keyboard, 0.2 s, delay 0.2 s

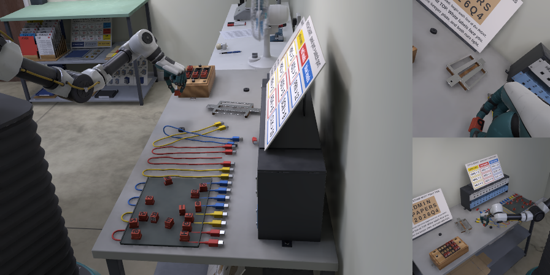R -151 607 1502, 0 100 0, 100 0 -6, 7, tips 15 32 124, 15 62 125, 6 45 63, -10 43 56, -22 42 51. Base. Camera 1570, -3 48 88, 100 7 0

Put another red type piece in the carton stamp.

> x7 B 43 25 -0.5
